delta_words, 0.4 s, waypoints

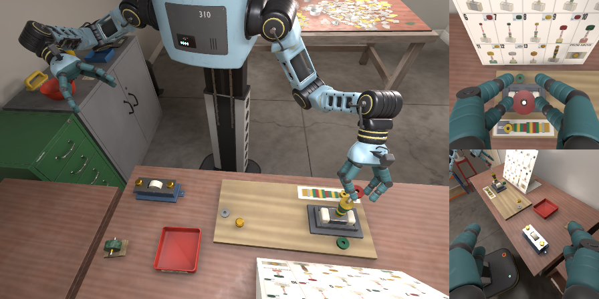R -415 391 568, 67 55 -50, -66 12 -74, 112, tips 19 -66 131, 19 66 131, -19 66 131, -19 -66 131. L 318 536 293, -7 82 -56, -99 0 12, 27, tips 19 22 131, 19 -21 131, -19 -23 131, -19 23 131. Base. Camera 775, -4 76 64, 100 6 0

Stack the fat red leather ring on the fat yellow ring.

R right 0 L down 10 away 3 tipnear 1 ccw 1 open 1t500500500i500500500m500511497r500490497 B500500500
